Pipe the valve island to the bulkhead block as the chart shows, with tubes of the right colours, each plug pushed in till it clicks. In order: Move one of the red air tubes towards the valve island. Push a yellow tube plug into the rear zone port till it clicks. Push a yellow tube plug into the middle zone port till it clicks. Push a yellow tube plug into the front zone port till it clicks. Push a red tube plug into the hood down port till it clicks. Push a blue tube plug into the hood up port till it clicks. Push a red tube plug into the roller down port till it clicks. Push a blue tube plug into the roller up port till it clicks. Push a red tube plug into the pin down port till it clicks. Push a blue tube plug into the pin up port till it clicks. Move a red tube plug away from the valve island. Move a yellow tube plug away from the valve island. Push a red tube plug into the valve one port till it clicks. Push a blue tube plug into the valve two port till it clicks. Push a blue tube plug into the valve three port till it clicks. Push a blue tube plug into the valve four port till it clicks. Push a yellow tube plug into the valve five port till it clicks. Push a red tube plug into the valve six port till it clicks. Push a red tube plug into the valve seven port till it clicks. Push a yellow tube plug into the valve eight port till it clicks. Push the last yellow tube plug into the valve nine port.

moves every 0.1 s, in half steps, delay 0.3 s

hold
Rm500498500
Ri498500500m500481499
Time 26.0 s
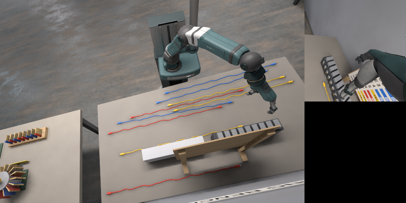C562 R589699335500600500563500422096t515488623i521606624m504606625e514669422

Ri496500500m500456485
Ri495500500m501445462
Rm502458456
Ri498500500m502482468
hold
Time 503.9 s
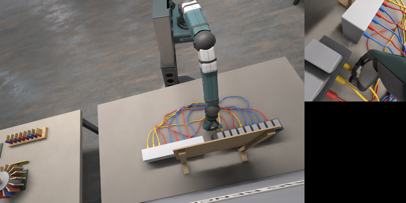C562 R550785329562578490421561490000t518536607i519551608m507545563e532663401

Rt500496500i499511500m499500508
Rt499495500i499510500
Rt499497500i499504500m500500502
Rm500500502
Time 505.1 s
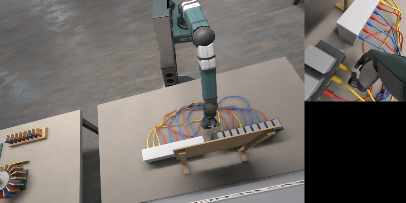C562 R547779332562578488421561491006t517532606i518563608m506543574e531657402

R480434575t499471513i500526510
R479442582503502501500t500475506
R476448586503504501500i501504499
R475452587503504501500t500495499
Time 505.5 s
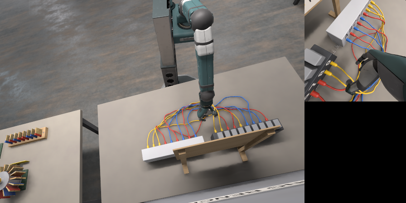C562 R542764344561578486421561492048t516508621i514598624m506544574e528638408

R473454588502504499500
R473456588502506499500
R473460588502506499500
R475468575503504501500
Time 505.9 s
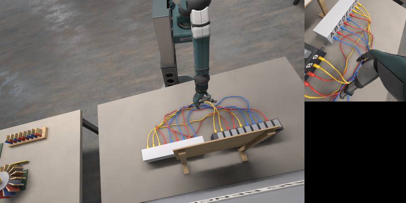C562 R536753362561578485421561495071t515488623i515605623m506544574e525621419

R481474561502504499500
R486482542
R492490527500502500500
R496496514
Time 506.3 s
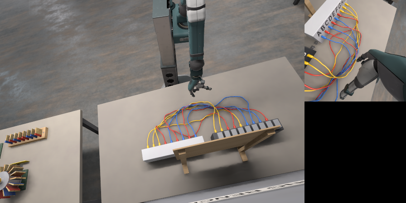C562 R531745379560578482421561498072t515488623i515606623m506544574e522609431

hold
hold
hold
hold
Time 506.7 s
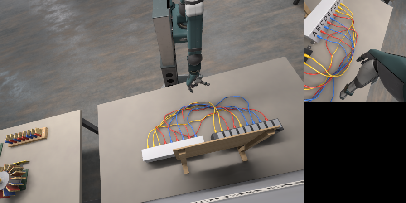C562 R529743384560578481421561499072t515488623i515606623m506544574e521606436

hold
hold
hold
hold
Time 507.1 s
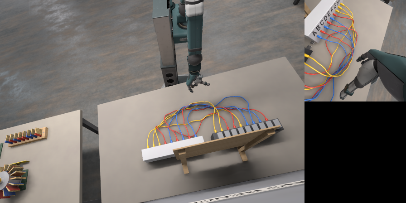C562 R529743384560578481421561500072t515488623i515606623m506544574e521606436

hold
hold
hold
hold
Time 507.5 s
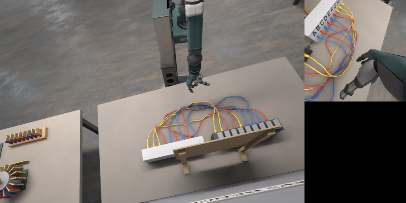C562 R529743384560578481421561500072t515488623i515606623m506544574e521606436

hold
hold
hold
hold
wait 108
done
